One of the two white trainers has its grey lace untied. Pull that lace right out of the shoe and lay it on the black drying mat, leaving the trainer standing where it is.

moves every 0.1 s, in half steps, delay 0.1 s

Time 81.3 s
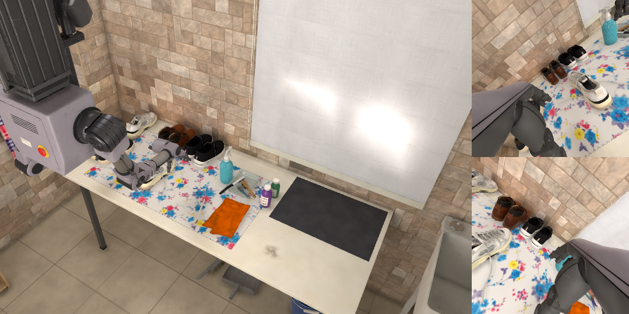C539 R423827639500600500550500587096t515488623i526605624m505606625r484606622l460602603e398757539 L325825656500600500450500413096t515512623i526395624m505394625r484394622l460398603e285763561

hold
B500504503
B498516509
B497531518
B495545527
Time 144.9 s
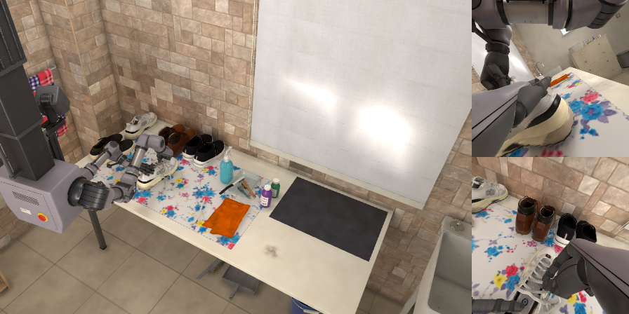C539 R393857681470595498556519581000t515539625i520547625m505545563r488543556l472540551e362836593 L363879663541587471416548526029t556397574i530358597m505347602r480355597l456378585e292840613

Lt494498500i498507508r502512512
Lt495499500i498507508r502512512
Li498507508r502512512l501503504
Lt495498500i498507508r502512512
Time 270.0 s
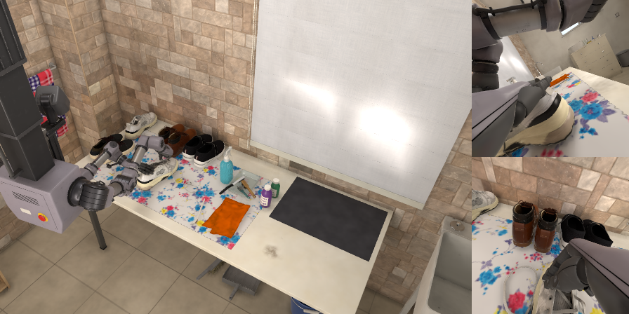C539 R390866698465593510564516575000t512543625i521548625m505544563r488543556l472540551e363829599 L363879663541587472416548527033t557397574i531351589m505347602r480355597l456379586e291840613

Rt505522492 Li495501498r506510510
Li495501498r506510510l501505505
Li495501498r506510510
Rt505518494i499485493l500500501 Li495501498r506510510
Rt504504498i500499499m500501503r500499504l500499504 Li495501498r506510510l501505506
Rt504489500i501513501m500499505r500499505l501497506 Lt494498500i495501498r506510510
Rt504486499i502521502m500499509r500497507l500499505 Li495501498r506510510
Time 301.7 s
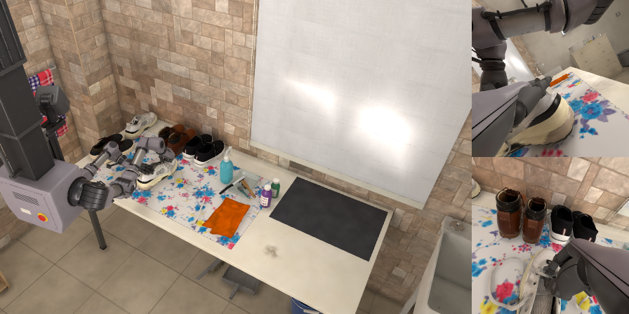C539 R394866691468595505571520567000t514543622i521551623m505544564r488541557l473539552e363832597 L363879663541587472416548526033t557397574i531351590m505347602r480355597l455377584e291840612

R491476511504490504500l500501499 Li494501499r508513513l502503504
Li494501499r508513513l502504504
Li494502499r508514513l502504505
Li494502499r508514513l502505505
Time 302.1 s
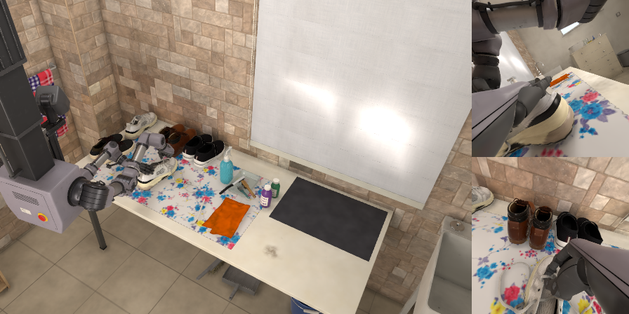C539 R392861694465594505566521573000t514543622i521551623m505545563r488543556l472540551e364829599 L363880663541587472416548526033t557397574i531351589m505347602r480355597l456378585e291840613

Li494502499r508514513l502504505
Li494502499r508514513l502504505
Li494502499r508514513l502504505
Li494502499r508514513l502504504
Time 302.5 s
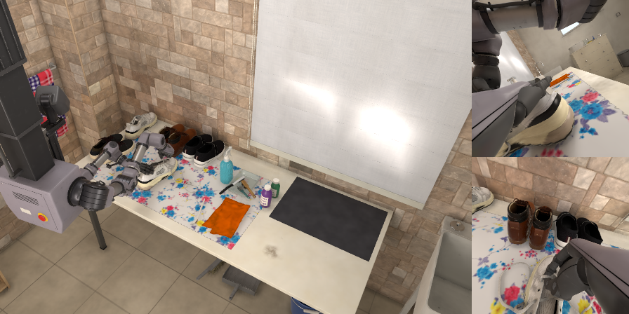C539 R393861694465594505566520572000t514543622i521551623m505545563r488543556l472540551e364829599 L363879663541587472416548526033t557397574i531351589m505347602r480355597l456378585e291840613

R487502509502494498500 Li494502499r508514513l502504504
R471504523506486499500 Li494502499r508514513l502503504
R464514532508486501500 Li494502499r508514513l502503504
R469524529506492505500 Li494502499r508514513l502503504
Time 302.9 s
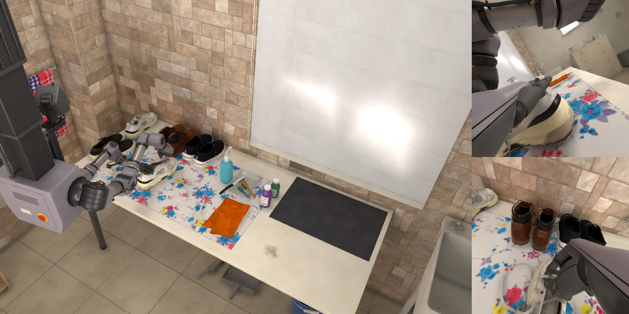C539 R389862697466594505561518577000t514543622i521551623m505545563r488543556l472540551e363827600 L363880663541587472416548526033t557397574i531351589m505347602r480355597l456378585e291840613

R485508506502498502500 Li494502499r508514513l502504505
R504482482498500498500 Li494502499r508514514l502504504
R518472466497502494500 Li494502499r508514514l502504504
R524476460495504491500 Li494502499r508514514l502503504
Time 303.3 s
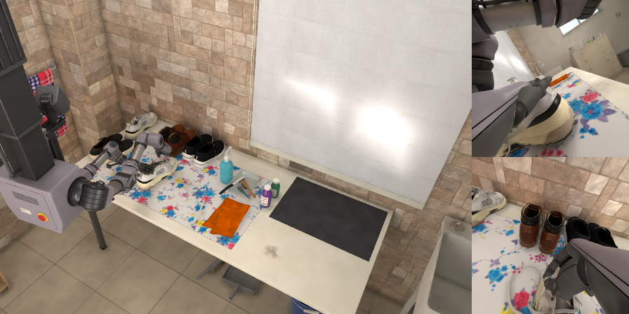C539 R388861697466594505560518578000t514543622i521550623m505545563r488543556l472540551e362828600 L363880663541587472416548526033t557397574i531351589m505347602r480355597l456378586e291840613

R529484459493506491500 Li494502499r508514514l502503504
R531488459491504491500 Li494502499r508514514l502503504
R521492470 Li494502499r508514513l502504505
Ri499492497 Li494502499r508513513l502504505
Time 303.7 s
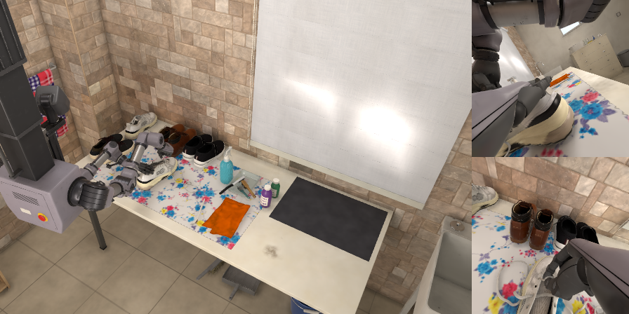C539 R393858691471596503563517576000t514544622i521551624m505545563r488543556l472540551e363830598 L363879663541587472416548526033t557397574i531351589m505347602r480355597l456378585e291840613

Li494502499r508513513l502504505
Rt502506498 Li494502499r508514513l502504505
Li494502499r508513513l502504505
Li493502499r508513513l502504505
R503504490498502500500 Li494502499r508514513l502504505
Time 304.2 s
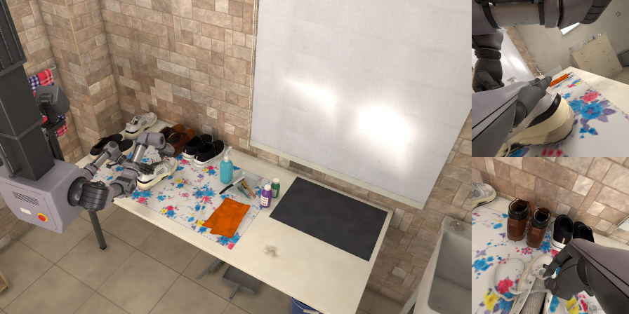C539 R395858689472596502563517575000t514544622i521551624m505545563r488543556l472540551e363831597 L363879663541587472416548526033t557397574i531351590m505347602r480355598l456377585e291840612

R515512473496500498500 Li493502499r508513513l502504504
R524522460496500496500i499492496 Li493502499r508513512l502504504
R527530459496500496500 Lt494498500i493502499r508514513l502504505
R517520474 Li493502499r508514513l502504505
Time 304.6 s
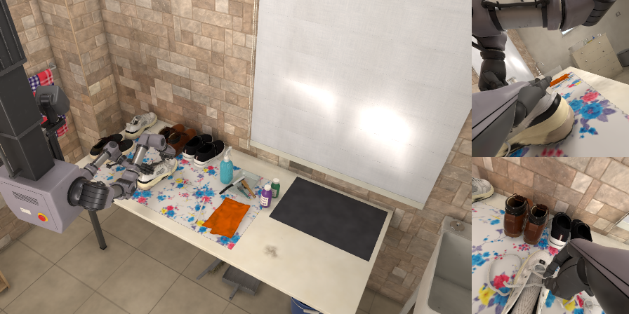C539 R398860685473596500564517575000t514544622i521551624m505545563r488543556l472540551e364834595 L363879663541587472416548526033t557397574i531351590m505347602r480355597l456378585e291840612

R495482506500500500500 Li493502499r508514513l502504505
R474450537506500503500 Li493502499r508514513l502504505
R459446558510498505500 Li493502499r508514513l502504505
R451468563511496509500 Li493501499r508513513l502504505
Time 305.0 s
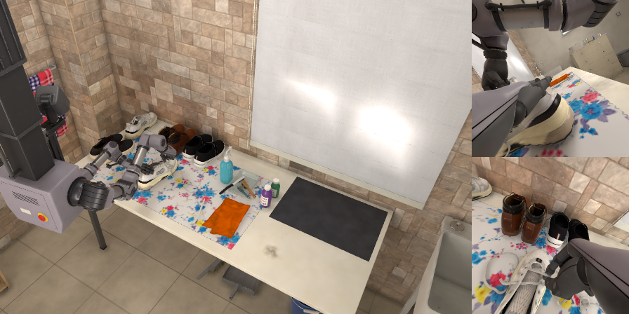C539 R397856688473596502564516575000t513545622i521551624m505545563r488543556l472540551e363830598 L363879663541587472416548526033t557396574i531351590m505347602r480355597l456378585e291840613

R446488569511494513500 Li493501499r508513513l502504505
R446510571510492517500 Li493501499r508513513l502504504
R451532565510488517500 Li493501499r508514513l502504504
R463526544509490511500 Li493501499r508514513l502504504
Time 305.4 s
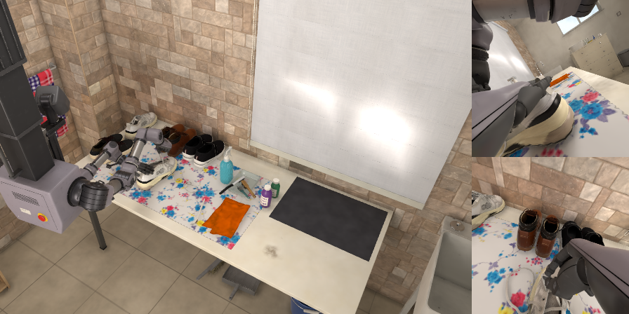C539 R386857701464593505558518579000t513545622i521551624m505545563r488543556l472540551e363821604 L363879663542587473416548525033t557396574i531351590m505347602r480355597l456378586e291841612

R492486501506500501500 Li493501499r508514513l502504504
R514450467503508492500 Li493501499r508514513l502503504
R530442447499512488500 Li493501499r508513513l502502503
R539450440496510485500 Li493501499r508513513l502502503
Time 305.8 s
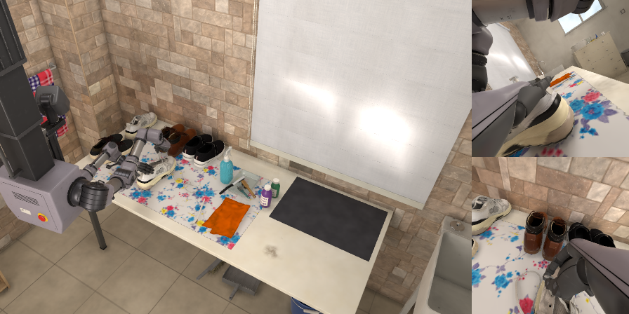C539 R387855700466594507559516579000t513544622i521551624m505545563r488543556l472540551e362825601 L363880663542587473416548524033t557397574i531351590m505347602r480355597l456379586e291841612

R546468433494508485500 Li493501499r508513513l502503504
R543482438493504487500 Li493502499r508514513l502503504
R526490463495502493500 Li493502499r508514513l502504505
Lt495499500i493501499r508514514l502505506
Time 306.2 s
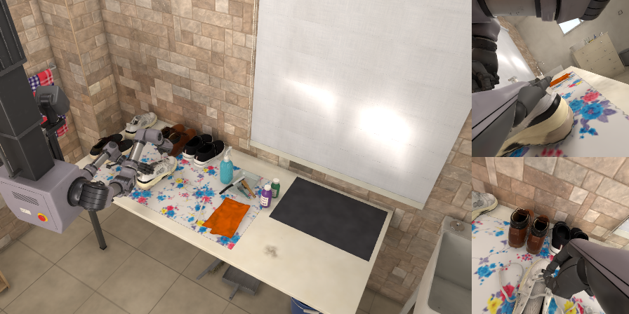C539 R394850689474597505564513576000t514546621i521554625m505545563r488543556l472540551e362830598 L363879663542587473416548525032t556396574i531351590m505347602r480355597l455377584e291841612

Ri499488495 Li493501499r508515514l502505506
Li493501499r508515514l502505506
Lt498499500i494501498r508515514l502506507
R505500492 Lt499499500i494501498r508515514l502506507
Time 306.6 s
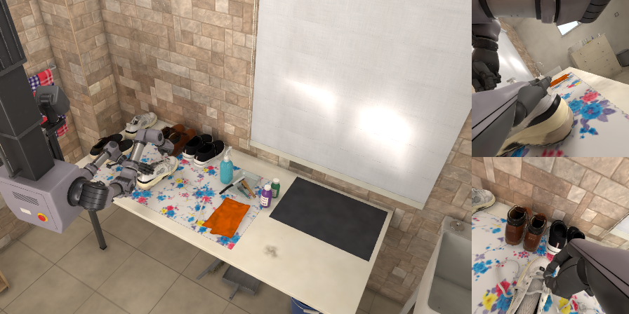C539 R396850687475597504564513576000t514547621i521555625m505545563r488543556l472540551e362831598 L363879663541587473417548527033t556397574i531352590m505347602r480355597l455377584e292840613

R512516481496500502500 Li494501498r508515514l502506507
R521530470494500501500 Lt495498500i494501498r508515514l502506507
R526534463492500501500 Li494501498r508515514l502506507
R527536457492500499500 Li494501498r508515514l502506506
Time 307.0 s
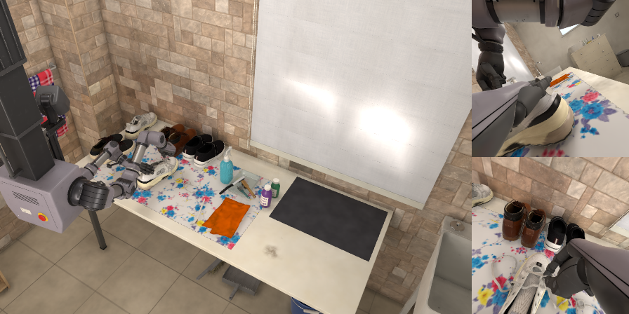C539 R399854684475597501564516575000t515547621i521554625m505545563r488543556l472540551e363833596 L363879663541587472416548527032t557396574i531351590m505347602r480355597l456378585e292840613

R525538456 Li494501498r508515514l502506506
R518538464496498500500 Li494500497r508515514l502505506
R511524477 Li494500497r508514514l502505505
R501510488498500500500 Li494500497r508514514l502505505
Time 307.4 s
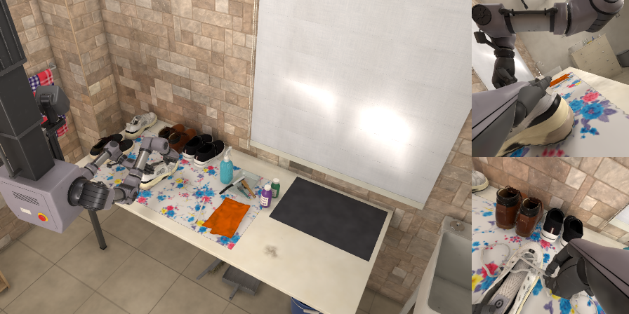C539 R404860677476597498564518575000t514546621i521553625m505545563r488543556l472540551e367838591 L363879663541587472416548527032t556396574i531351590m505347602r480355597l456378586e292840613

R499504492 Li494500497r508514514l502505505
Li494500497r508515514l502505505
R496498496500500500500 Li494501498r508514514l502504505
R491480505502500500500 Li494501498r508514514l502504505
